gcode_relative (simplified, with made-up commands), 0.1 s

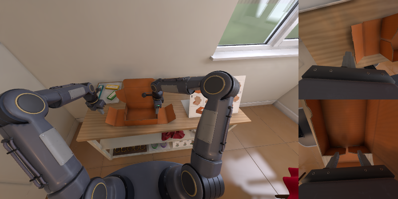R 503 -126 84, 1 0 -100, 100 -4 1, 59. L 520 269 87, -2 -9 -100, -34 -94 9, 0. Base. Head -8 47. Camera 50 -10 676, 68 -9 -73, -14 -99 0

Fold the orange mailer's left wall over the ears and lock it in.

T1 G91 G1 X0.0 Y0.0 Z0.0 A0.0 B0.0 C0.0 S60.4
T2 G91 G1 X0.0 Y-0.4 Z-20.5 A-0.3 B0.4 C5.5 S0.0
